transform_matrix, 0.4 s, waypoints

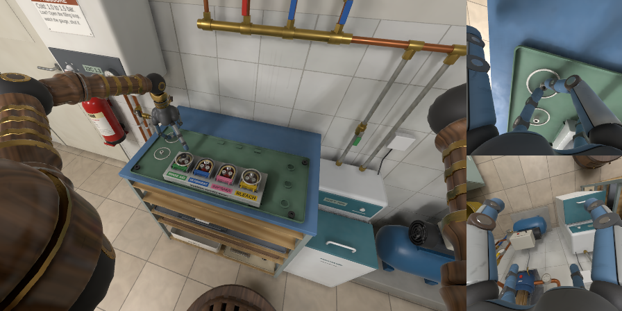R 517 -704 260, 0 0 -100, 84 54 0, 195, tips 0 -110 179, 109 0 179, 0 109 179, -109 0 179. L 717 560 25, 0 0 -100, 87 -49 0, 11, tips 0 15 177, 140 0 163, 0 -16 177, -137 0 165. Base. Camera 112 26 708, 63 21 -75, 32 -95 0
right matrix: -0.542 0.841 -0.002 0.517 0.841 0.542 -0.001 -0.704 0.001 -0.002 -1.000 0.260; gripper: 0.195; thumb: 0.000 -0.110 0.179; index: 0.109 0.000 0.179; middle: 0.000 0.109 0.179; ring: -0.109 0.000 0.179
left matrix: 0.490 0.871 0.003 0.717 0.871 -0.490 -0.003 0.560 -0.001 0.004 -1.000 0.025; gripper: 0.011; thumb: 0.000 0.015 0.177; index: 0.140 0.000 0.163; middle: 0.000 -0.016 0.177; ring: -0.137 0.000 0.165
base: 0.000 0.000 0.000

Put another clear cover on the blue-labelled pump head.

left matrix: 0.490 0.872 0.001 0.714 0.872 -0.490 -0.003 0.556 -0.002 0.003 -1.000 0.059; gripper: 0.000; thumb: 0.000 0.005 0.172; index: 0.130 0.000 0.170; middle: 0.000 -0.001 0.169; ring: -0.129 0.000 0.170
